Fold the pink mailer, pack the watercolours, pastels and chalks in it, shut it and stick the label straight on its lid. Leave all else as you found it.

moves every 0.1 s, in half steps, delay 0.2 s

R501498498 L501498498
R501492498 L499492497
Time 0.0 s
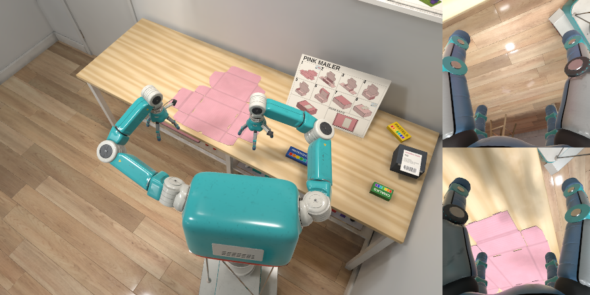C558 R523791450500600501401500514126t500427623i572500623m500572623r428500623e587768434 L416790466501600500599499485127t500573623i573500623m500427623r427500623e371769419

R499478497e497486497 L499478497e501482498
R499460497502500501500e495470494 L499460496502500501500e499464496
R499448496e494460492 L501448496e503458497
R501446496e494456492 L501444498e504456499
R500452500e496458492 L500452500e503456499
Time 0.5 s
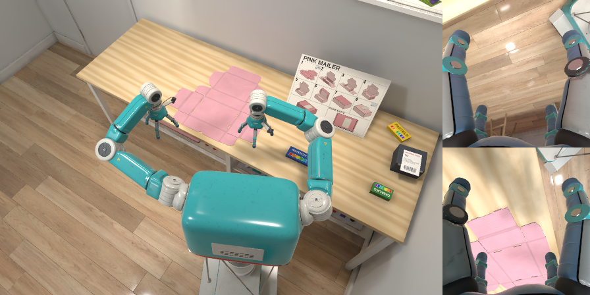C558 R523784450500600501401499514126t500427623i572500623m500572623r428500623e586762433 L416783466500600501599500485127t500573623i573500623m500427623r427500623e371763419

R501456498e496460492 L499458497e501460496
R499458497e498460493 L501458498e501460498
R499458497e498460493 L500458500e501458496
R500462500e498464493 L500460500e501462498
R500468500e500466494 L500466500e501464496
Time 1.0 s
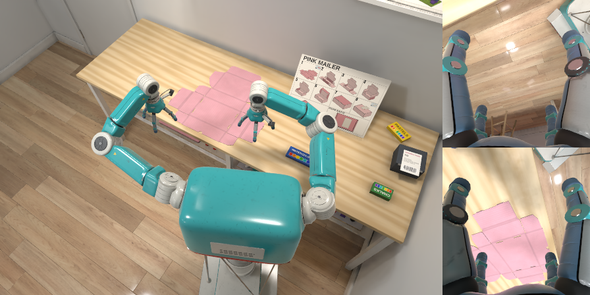C558 R523773450500600501401499514126t500427623i572500623m500572623r428500623e585753431 L416772466501600501599500485127t500573623i573500623m500427623r427500623e372754419

R500480500e499476496 L501480498e499474496
R501492498498500499500 L501492498498500499500e499490497
hold
L498496499
hold
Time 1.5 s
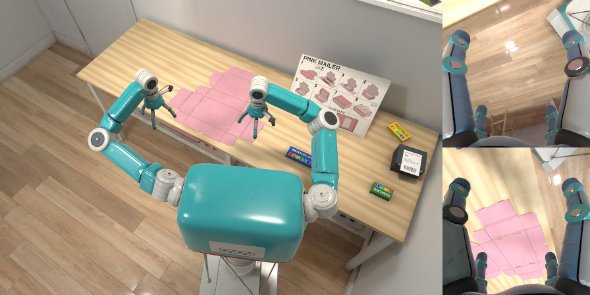C558 R523768450500600500401500514126t500427623i572500623m500572623r428500623e585746430 L417767466501600500599499485127t500573623i573500623m500427623r427500623e372746418

hold
B500500502
B500500508
B500500518
B500500528
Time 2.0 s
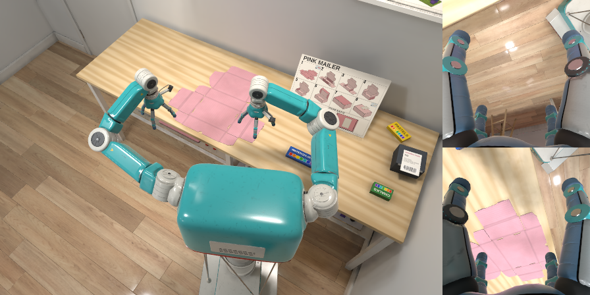C558 R522768450500600500401500514126t500427623i572500623m500572623r428500623e585746430 L416767466501600500599499485127t500573623i573500623m500427623r427500623e372746418

R497496497 B500501536
L499498497 B500502544
B500504552
B500506558
L499496497 B500508562
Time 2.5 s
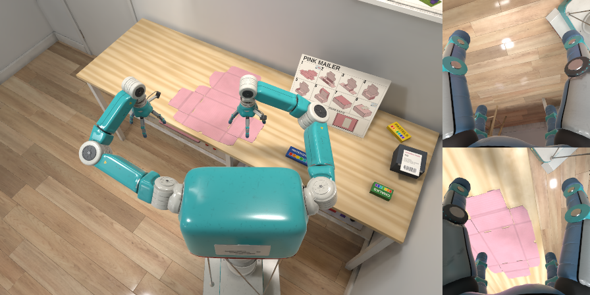C558 R509768452500600500400500499126t500427623i572500623m500572623r428500623e574746441 L401767452501600500600499500127t500573623i573500623m500427623r427500623e365746398

B500510567
R498496499 B500512572
B501514576
B502517577
B502520575
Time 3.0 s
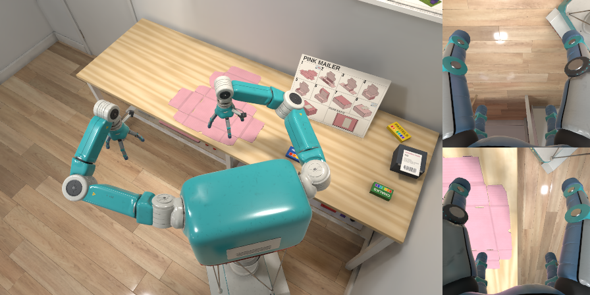C558 R487768451500600500403500476126t500427623i572500623m500572623r428500623e556746454 L383767426501600500597499523127t500573623i573500623m500427623r427500623e360746369

L498498499 B502523569
R502498501 B501526569
B501528569
B500531566
B500534560
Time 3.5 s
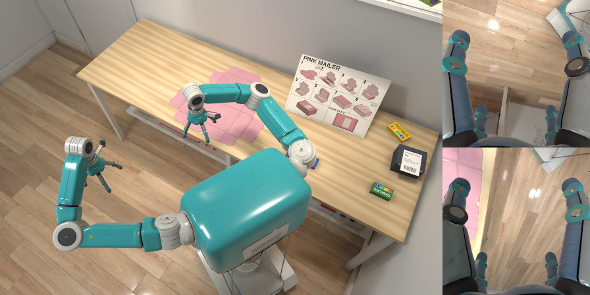C558 R459768444500600500415500448126t500427623i572500623m500572623r428500623e524746467 L367767388501600501586499551127t500573623i573500623m500427623r427500623e364746326

B500537553
B500539546
B499542535
B498544526
L503496503 B498546525
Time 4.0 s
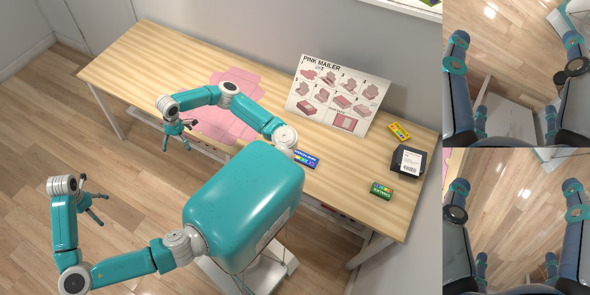C558 R437768432500600500431500427126t500427623i572500623m500572623r428500623e492746471 L363767354500600501569499572127t500573623i573500623m500427623r427500623e377746292

L501494496 B497547521
B497549505
B496550501
L504494499 B498550498
B503550497
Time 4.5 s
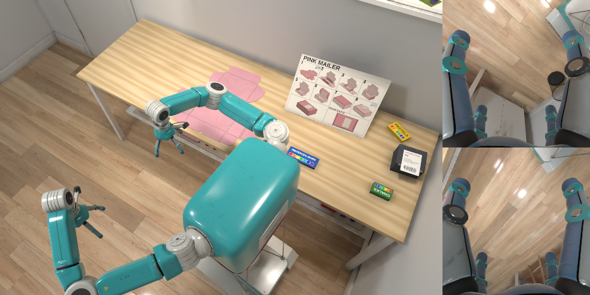C558 R430768428500600500438500421126t500427623i572500623m500572623r428500623e480746471 L363767343500600500562499578127t500573623i573500623m500427623r427500623e384746281

R500498500 B513551488
B524551481
B533550478
B541549477
B548548476
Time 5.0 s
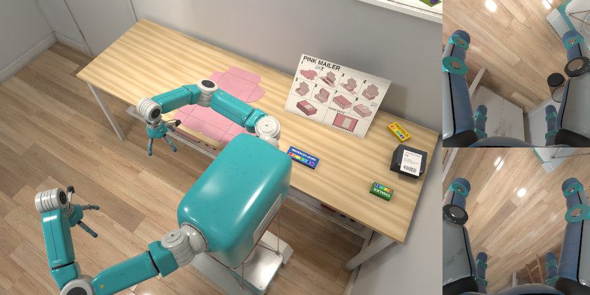C558 R421768431500600500441500420126t500427623i572500623m500572623r428500623e470746475 L356767345500600501560499580127t500573623i573500623m500427623r427500623e380746282

B555547475
B561545474
B564544473
B565543472
B565541471
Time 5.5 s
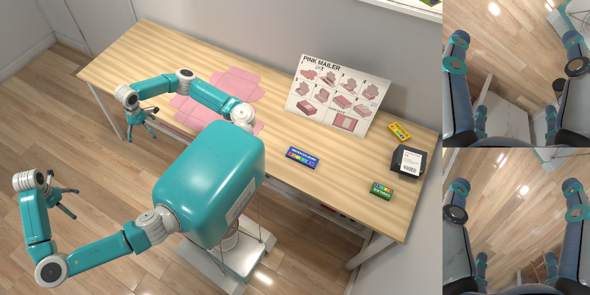C558 R396768449500600500441500420126t500427623i572500623m500572623r428500623e447746492 L332767363500600501560499580127t500573623i573500623m500427623r427500623e357746299

R503496499 B564540471
B560538470
B555537470
R505496497 B549536471
L503496499 B542535471
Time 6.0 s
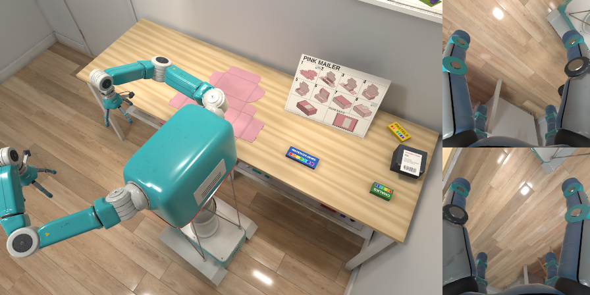C558 R368768471500600500440500420126t500427623i572500623m500572623r428500623e419746514 L303767385500600501561499580127t500573623i573500623m500427623r427500623e328746321

B533535471
B523534472
B513534473
B504534472
B499534468
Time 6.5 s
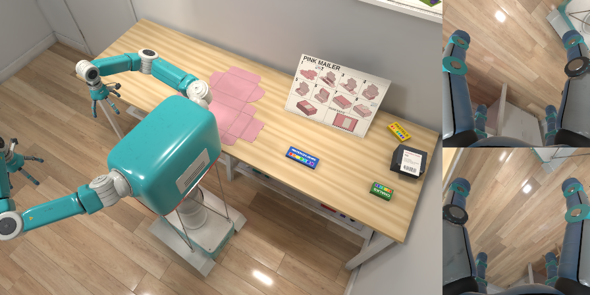C558 R353768483500600500440500420126t500427623i572500623m500572623r428500623e402746527 L288767398500600501561499579127t500573623i573500623m500427623r427500623e310746335

L503498503 B497532477
B497531483
B498530475
B499529467
B500528458
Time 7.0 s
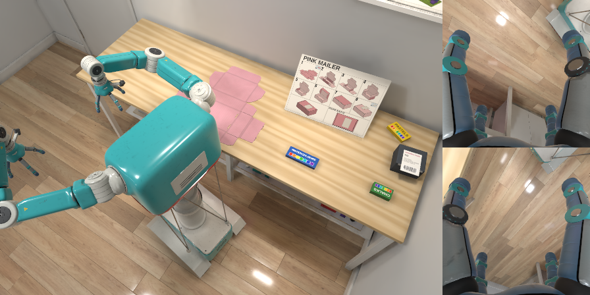C558 R358768489500600500433500426126t500427623i572500623m500572623r428500623e409746529 L285767410501600501568499574127t500573623i573500623m500427623r427500623e302746345

R500498500 B500527448
R502498501 B500526440
L503496503 B500523435
R502496501 B500521431
B501519426
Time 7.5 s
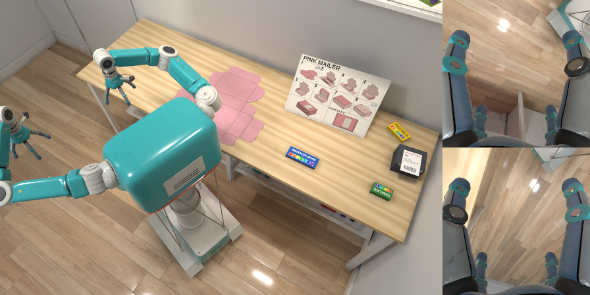C558 R369768499500600500422500437126t500427623i572500623m500572623r428500623e424746531 L284767433500600501578499562127t500573623i573500623m500427623r427500623e291746364

B501516424
L500498500 B502514419
B503511417
R502498501 B503508414
R502498501 B504505411
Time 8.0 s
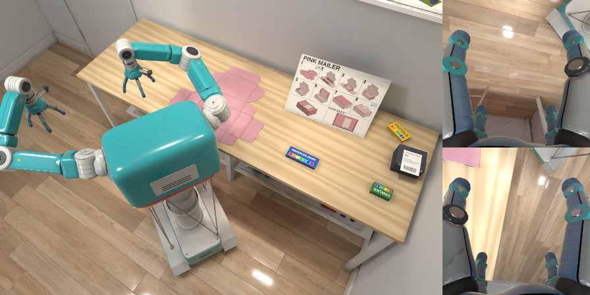C558 R389768512500600500409500460126t500427623i572500623m500572623r428500623e450746529 L291767470501600500592499540127t500573623i573500623m500427623r427500623e279746402

B505502413
B505499413
B506495415
L503496499 B508492418
B508489422
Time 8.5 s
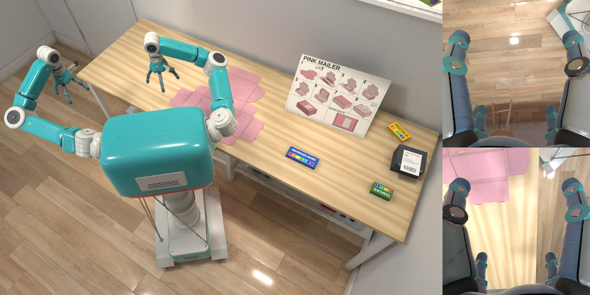C558 R418768521500600500400500491126t500427623i572500623m500572623r428500623e480746517 L310767511501600500600499509127t500573623i573500623m500427623r427500623e278746449

B508487427
B508484435
B507481444
B505478453
L497496497 B504476458
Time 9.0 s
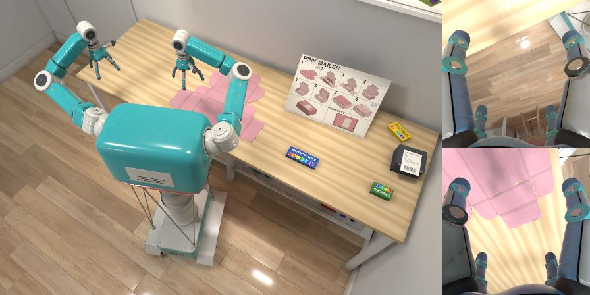C558 R448768522500600500403500523126t500427623i572500623m500572623r428500623e506746498 L343767547501600500597499477127t500573623i573500623m500427623r427500623e293746499

B503473463
B502471469
B501469474
L497496497 B500467479
B499466484
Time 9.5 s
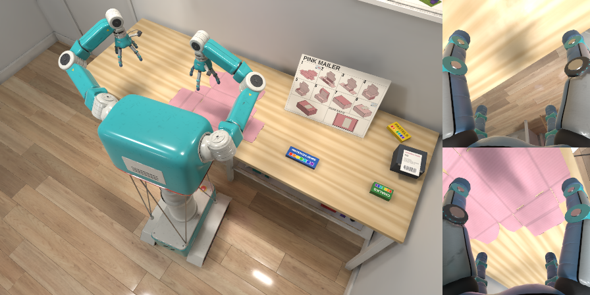C558 R467768519500600500409500542126t500427623i572500623m500572623r428500623e520746483 L369767565501600500590499457127t500573623i573500623m500427623r427500623e312746530

B498464488
B497464491
B496463494
hold
hold
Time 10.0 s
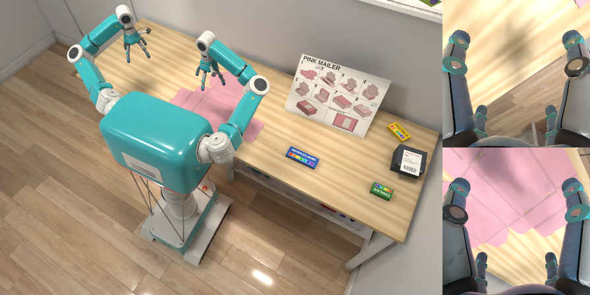C558 R472768518500600500412500547126t500427623i572500623m500572623r428500623e524746477 L378767570501600500588499452127t500573623i573500623m500427623r427500623e319746540

hold
hold
hold
hold
hold
